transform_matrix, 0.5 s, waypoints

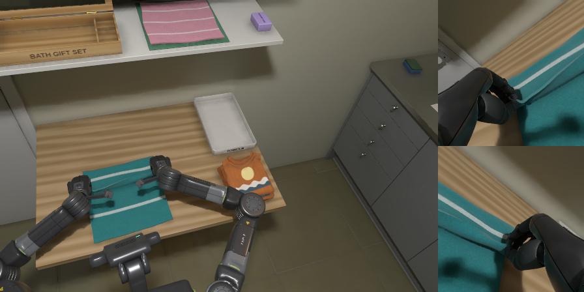R 680 -135 47, 27 6 -96, 96 3 27, 0, tips 16 47 121, 20 61 125, 4 57 125, -12 53 122, -27 56 109. L 658 129 45, 27 -4 -96, -96 -3 -27, 0, tips 17 -47 121, 22 -60 126, 4 -54 124, -13 -51 122, -27 -53 109. Base. Camera -150 -28 1244, 58 -26 -77, -31 -95 9
right matrix: -0.047 0.963 0.266 0.680 0.998 0.032 0.060 -0.135 0.050 0.268 -0.962 0.047; gripper: 0.000; thumb: 0.016 0.047 0.121; index: 0.020 0.061 0.125; middle: 0.004 0.057 0.125; ring: -0.012 0.053 0.122; little: -0.027 0.056 0.109
left matrix: 0.019 -0.963 0.270 0.658 -0.999 -0.031 -0.041 0.129 0.047 -0.269 -0.962 0.045; gripper: 0.000; thumb: 0.017 -0.047 0.121; index: 0.022 -0.060 0.126; middle: 0.004 -0.054 0.124; ring: -0.013 -0.051 0.122; little: -0.027 -0.053 0.109
base: 0.000 0.000 0.000

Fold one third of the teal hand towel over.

right matrix: -0.050 0.941 0.334 0.670 0.998 0.031 0.063 -0.135 0.049 0.336 -0.940 0.034; thumb: 0.018 0.066 0.111; index: 0.020 0.043 0.118; middle: 0.004 0.050 0.121; little: -0.027 0.055 0.109
left matrix: 0.016 -0.939 0.344 0.646 -0.998 -0.033 -0.045 0.129 0.054 -0.342 -0.938 0.033; thumb: 0.018 -0.065 0.111; index: 0.020 -0.041 0.118; middle: 0.005 -0.048 0.121
